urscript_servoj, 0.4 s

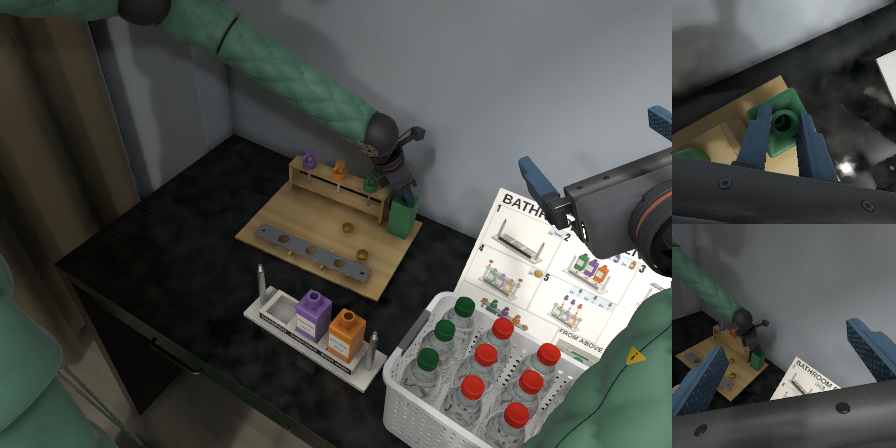R joints 1 36 40 126 -84 78 -55, 582 -511 630, 71 67 -21, 68 -59 43, 110. L joints 73 7 -110 65 60 -41 -131, 918 -145 130, 41 -22 -89, -47 -88 0, 23. Torso joints 909. Base. Camera 129 -574 896, 55 44 -71, 66 -75 5
servoj([0.0190, 0.6202, 0.7038, 2.2070, -1.4627, 1.3611, -0.9638]) # right
rq_move(0) # right
servoj([1.2764, 0.1274, -1.9285, 1.1286, 1.0409, -0.7235, -2.2836]) # left
rq_move(201) # left
set_torso([0.909])
set_base([0.000, 0.000, 0.0000])

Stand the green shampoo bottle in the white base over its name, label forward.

servoj([0.0182, 0.6198, 0.7050, 2.2084, -1.4623, 1.3613, -0.9637]) # right
servoj([1.3166, 0.1530, -1.9116, 1.1929, 1.0505, -0.7639, -2.2735]) # left
rq_move(254) # left
set_base([0.000, 0.000, -0.0001])
